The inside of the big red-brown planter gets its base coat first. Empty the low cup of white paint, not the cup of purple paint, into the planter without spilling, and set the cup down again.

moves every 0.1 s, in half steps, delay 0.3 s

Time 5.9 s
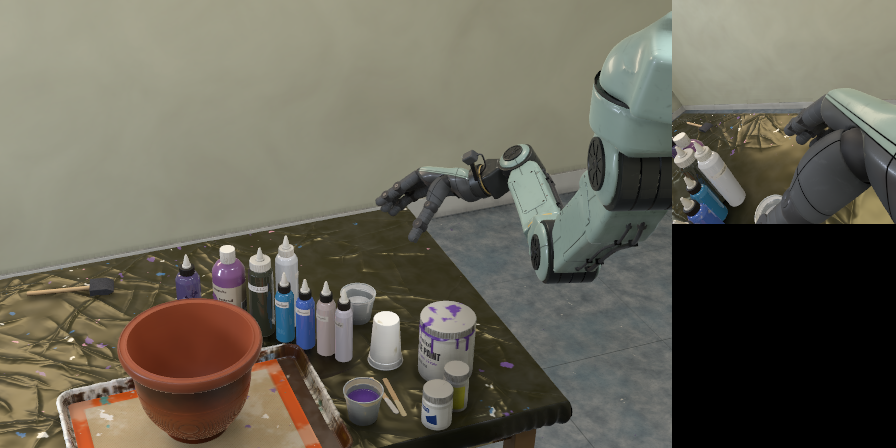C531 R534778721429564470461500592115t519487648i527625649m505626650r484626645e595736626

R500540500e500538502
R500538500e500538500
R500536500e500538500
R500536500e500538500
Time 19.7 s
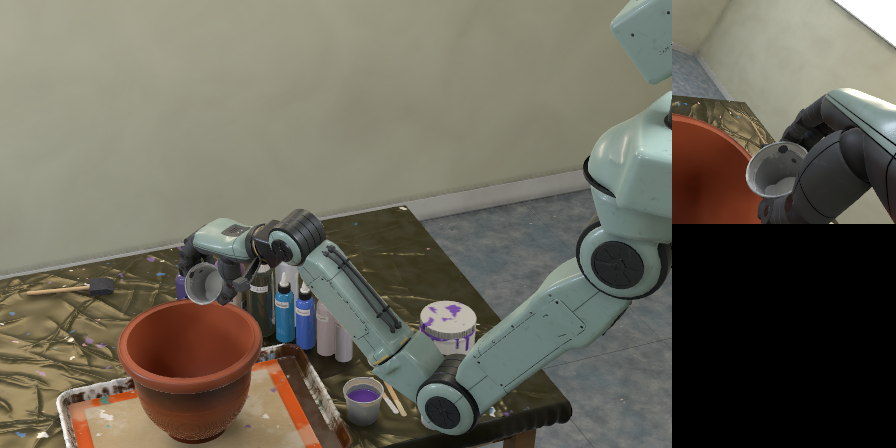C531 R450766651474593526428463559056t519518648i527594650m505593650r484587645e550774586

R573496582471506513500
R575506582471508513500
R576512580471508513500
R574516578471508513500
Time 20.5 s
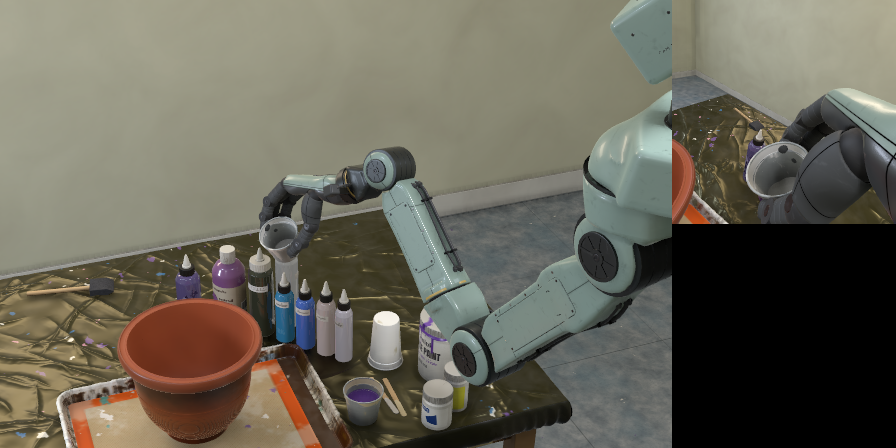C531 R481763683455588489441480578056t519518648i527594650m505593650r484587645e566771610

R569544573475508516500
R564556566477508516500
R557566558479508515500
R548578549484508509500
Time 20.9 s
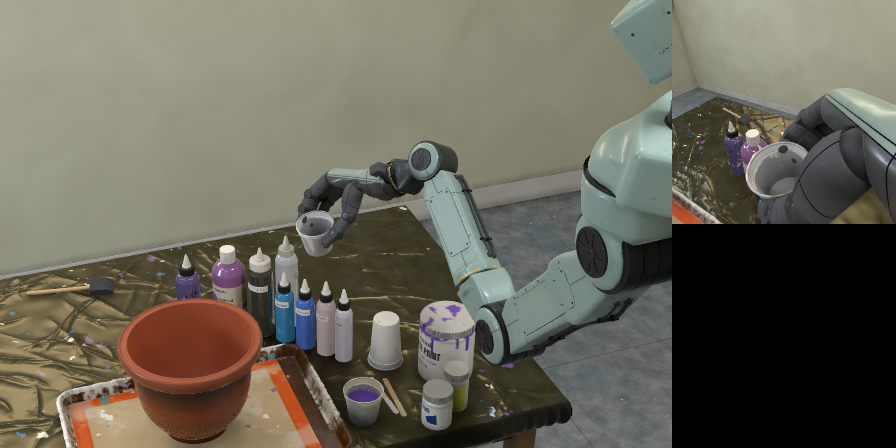C531 R497770699443578474447490585056t519518648i527594650m505593650r484587645e576768619

R540586539491510507500
R529592529495510503500
R521596520500508500500
R514592513502506498500
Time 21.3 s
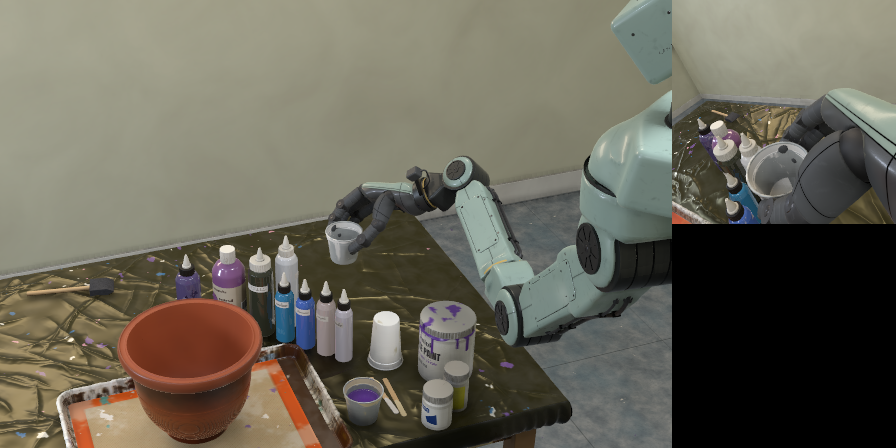C531 R509784712434566465452499588056t519518648i527594650m505593650r484587645e584765625

R509586508500506498500
R505572505500506498500
R502556502
R502544500502502498500
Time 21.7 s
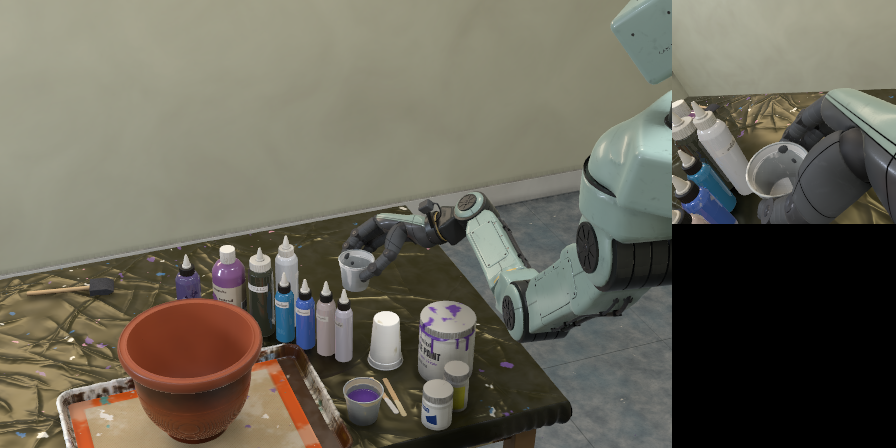C531 R514804717430564467457500590056t519518648i527594650m505593650r484587645e586764626

R500534500
R500528500500502498500
R500520500
R500514500
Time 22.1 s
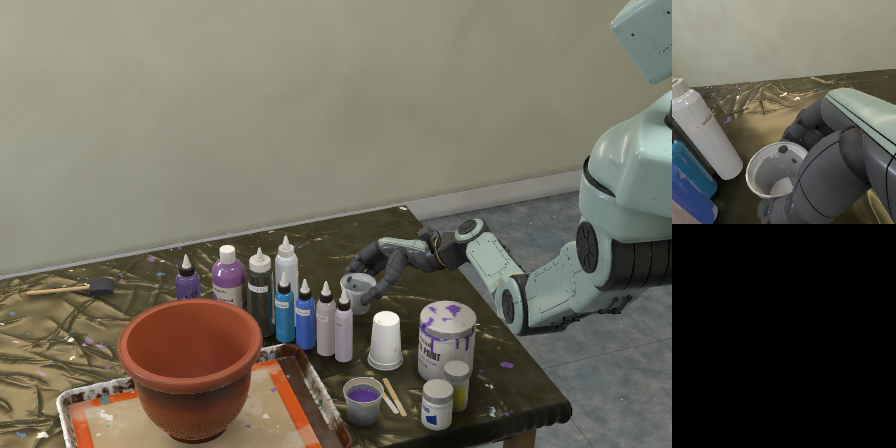C531 R515817718430564469459500591056t519518648i527594650m505593650r484587645e586762628

R500508500
R500504500
hold
hold
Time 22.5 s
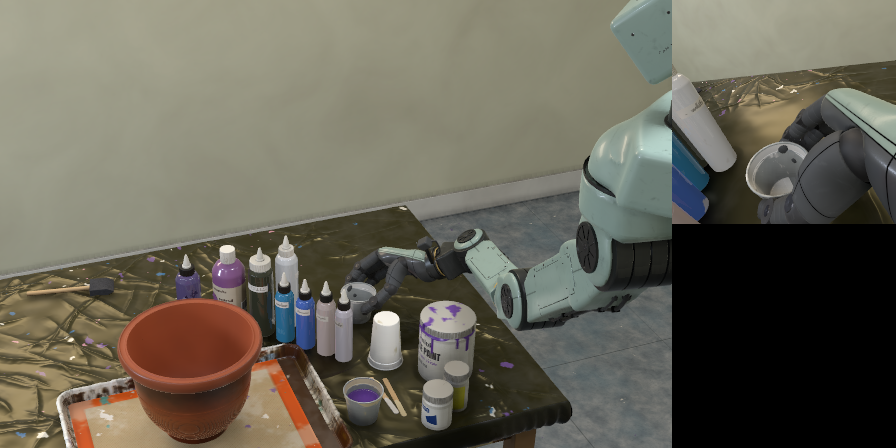C531 R515822718430564469460500592056t519518648i527594650m505593650r484587645e586761630

Rt500507500i500496500m500497500
Rt500499500i500499500m500499500
Ri500501500m500501500r500501500
hold
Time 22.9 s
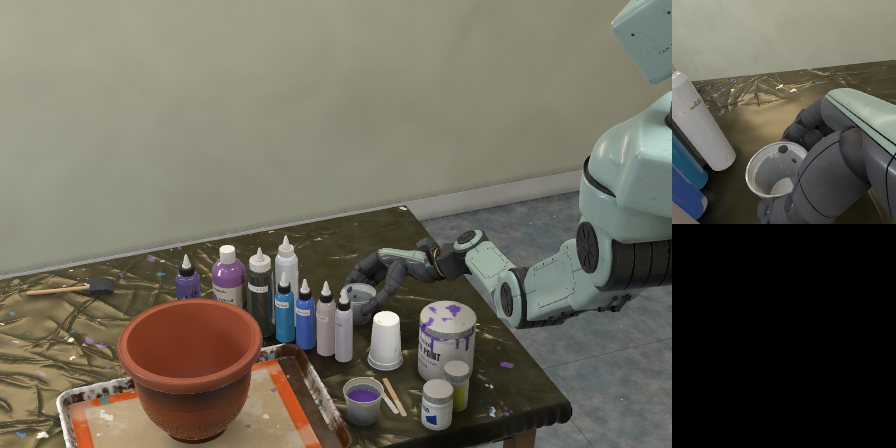C531 R515823718430564469460500592056t520518648i527594650m505593650r484587645e586760630

Rt500501500i500501500m500501500r500502500
Rt500499500i500501500m500502500r500502500
Rt500496500i500505500m500505500r500506500
Rt500491500i500509500m500509500r500512500
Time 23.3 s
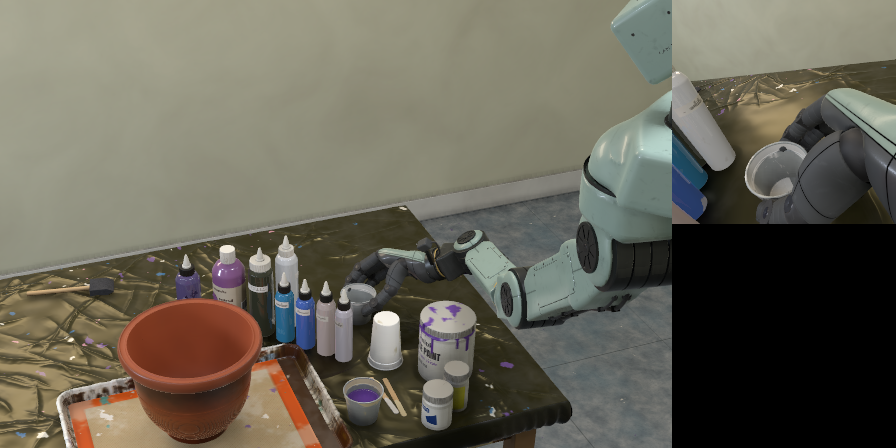C531 R515823718430564469460500592060t520516649i527596650m505594650r484588645e586760630

Rr500514500
Rt500496500i500503500r500510500
hold
hold
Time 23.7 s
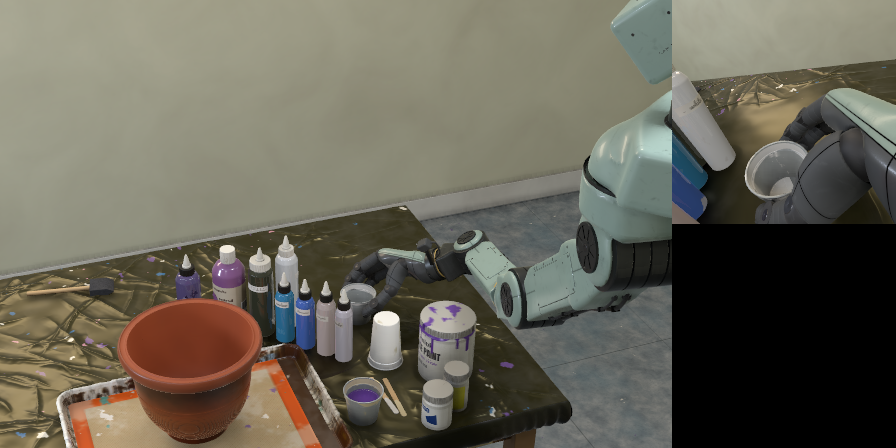C531 R515823718430564469460500592069t520512649i527601650m505600650r484595646e586761630

hold
hold
R504494501t500498500i500503500m500503500r500503500
R510488504t500494500i500506500m500507500r500507500
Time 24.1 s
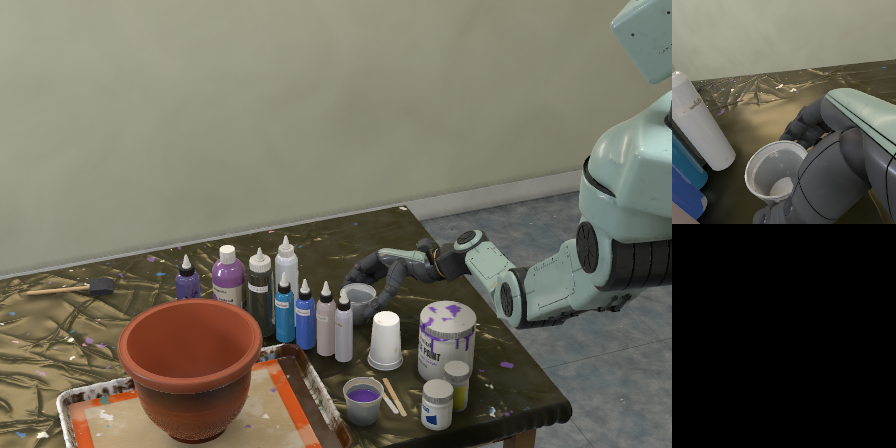C531 R515823718430564469460500592077t520508649i527604650m505604650r484604646e586760630

R517478507t500491500i500509500m500509500r500510500
R525466508t500489500i500510500m500510500r500511500
R537452510t500489500i500510500m500511500r500510500
R545442508
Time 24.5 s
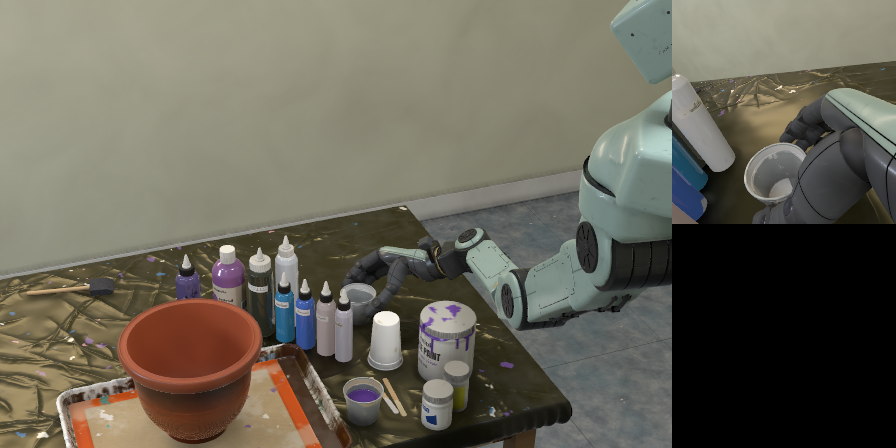C531 R516821719430564469460500592083t520505649i528607650m505607650r484608646e586761630

R550432504m500504500
R550426503
R543428499
R533434499
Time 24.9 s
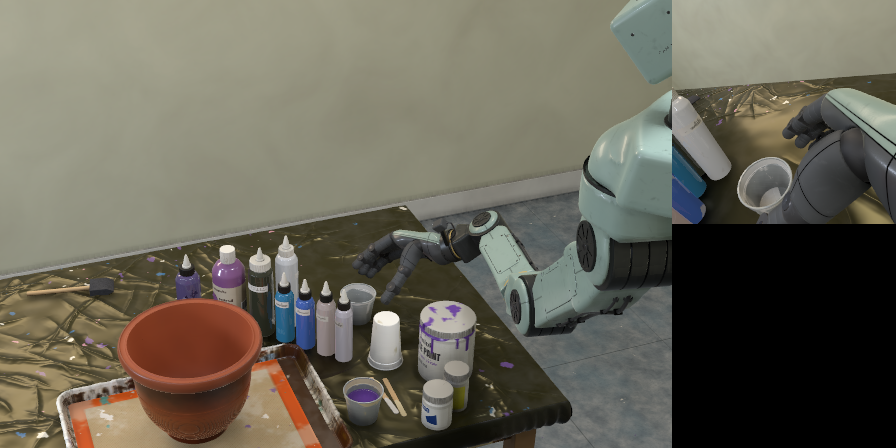C531 R524811721430565470460500592109t519492649i528620650m505620650r484620646e590763628

R520448499
R510466500
R504484501
hold
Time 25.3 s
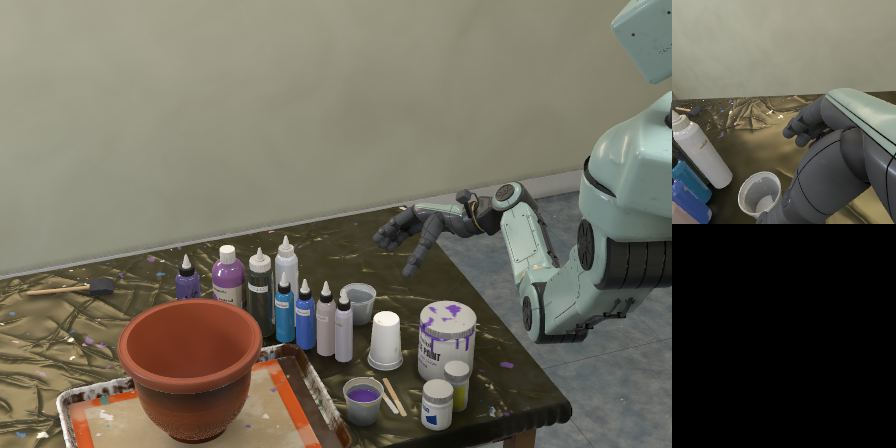C531 R534796721430565470461500592111t519491649i528620650m505621650r484621646e595765626

hold
hold
hold
hold
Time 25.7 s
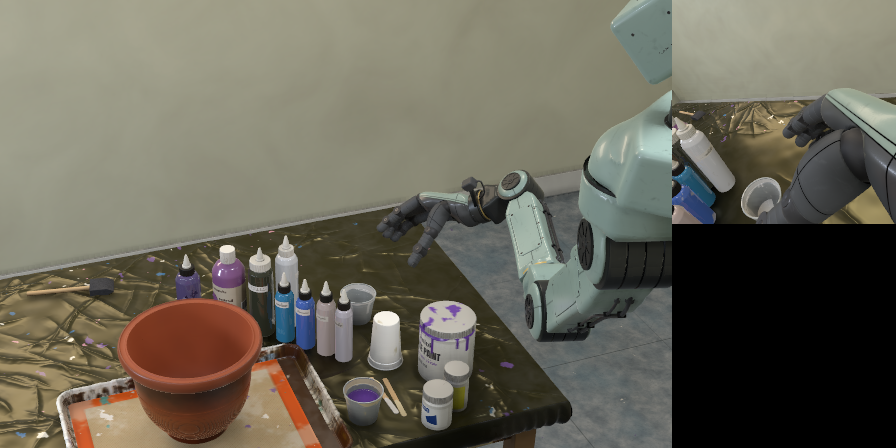C531 R535791721430565469460500592111t519491649i528620650m505621650r484621646e595765627

hold
hold
hold
hold
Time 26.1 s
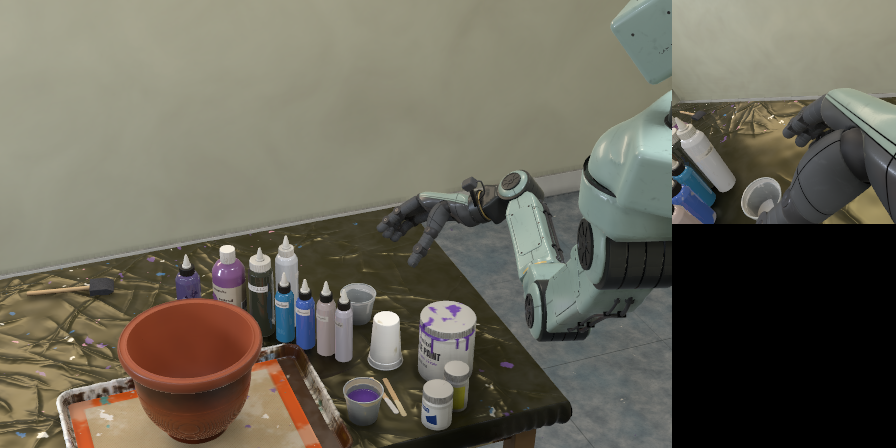C531 R535791721430564469460500592111t519491649i528620650m505621650r484621646e595765627

hold
hold
hold
hold
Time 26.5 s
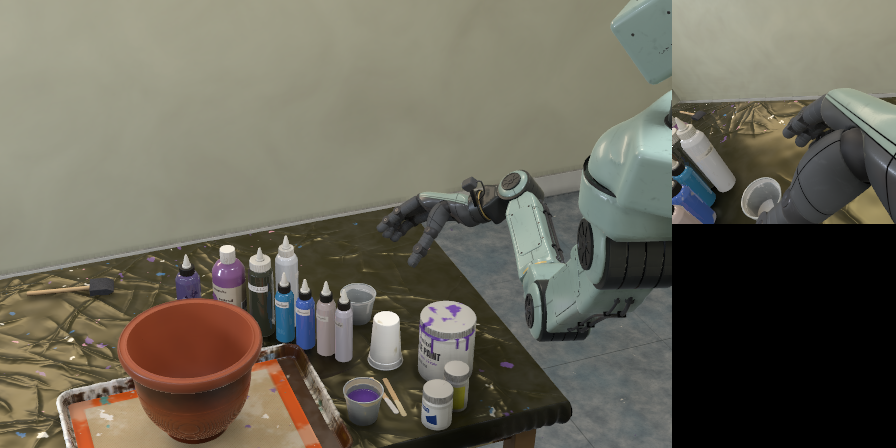C531 R535791721430564469460500592111t519491649i528620650m505621650r484621646e595765627

hold
hold
hold
hold
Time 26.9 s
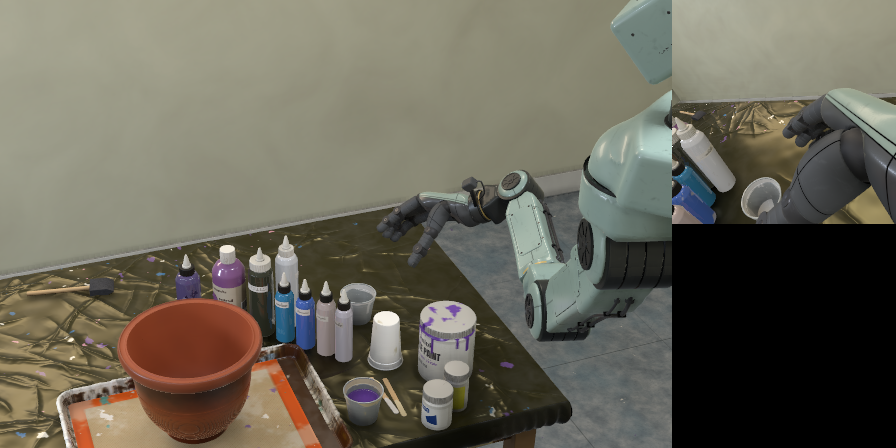C531 R535791721430564469460500592111t519491649i528620650m505621650r484621646e595765627

done
